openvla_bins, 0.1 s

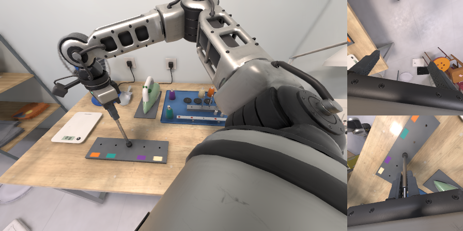R -212 -2 413, 0 70 71, -72 -49 49, 11. L -510 186 -10, 0 71 71, -63 55 -55, 110. Base. Head -51 45. Camera 521, 0 -71 -71

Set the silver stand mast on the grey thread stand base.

128 128 129 128 128 128 0 128 128 128 128 128 128 255 128 128 128 128 128
